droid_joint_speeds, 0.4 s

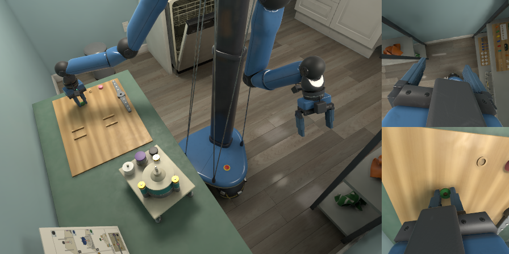R joints 47 30 57 0 -87 59, 439 -604 20, 0 0 -100, -96 27 0, 25. L joints 58 -9 145 0 -109 -18, 254 497 237, 24 40 -88, 66 -73 -15, 94. Torso joints 809. Base. Camera 936 401 930, -53 -34 -78, -50 87 -4

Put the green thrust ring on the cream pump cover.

[-0.10, -0.13, 0.38, 0.00, -0.24, 0.04, 0.82, 0.01, 0.00, -0.01, 0.00, 0.00, 0.00, 0.00, 0.000, 0.000, 0.000, 0.000]
